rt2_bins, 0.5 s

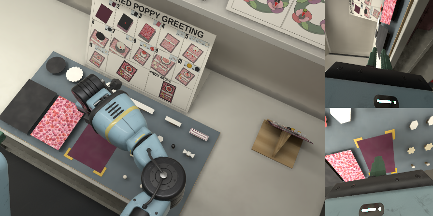R 491 -1 95, 1 -1 -100, 1 -100 1, 0. L 306 273 53, 99 0 -15, -15 0 -99, 13. Base. Camera 211 -362 1107, 37 20 -91, 48 -88 0

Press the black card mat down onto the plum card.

0 128 128 128 128 128 128 254 147 126 114 128 128 126 225 128 128 128
